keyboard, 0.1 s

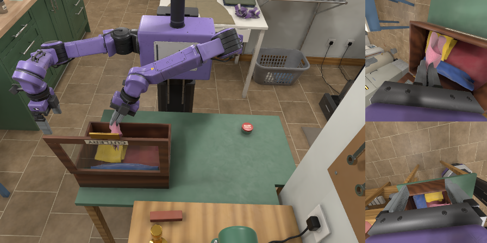R -451 707 640, 0 100 0, -1 0 100, 92. L -234 738 669, -49 85 -19, 87 50 0, 7. Base. Camera 931, 3 73 68, 100 -4 0

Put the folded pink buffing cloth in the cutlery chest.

L> a2 f6 x1
